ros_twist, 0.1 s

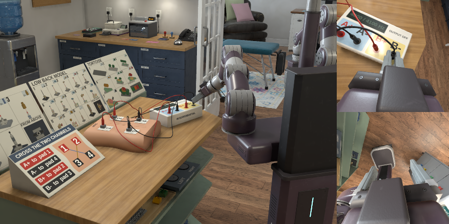R 345 -229 1053, 0 0 -100, 0 -100 0, 94. L 678 168 906, 54 51 -67, 68 -73 0, 12. Base. Camera -1280 808 1600, 91 -23 -35, -24 -97 0

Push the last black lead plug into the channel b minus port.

right_twist: {linear: {x: 0.000, y: 0.000, z: 0.000}, angular: {x: 0.00, y: 0.00, z: 0.00}}
right_gripper: {position: 0.094}
left_twist: {linear: {x: 0.003, y: 0.002, z: -0.020}, angular: {x: 0.00, y: 0.00, z: 0.00}}
left_gripper: {position: 0.000}
cmd_vel: {linear: {x: 0.000, y: 0.000}, angular: {z: 0.00}}
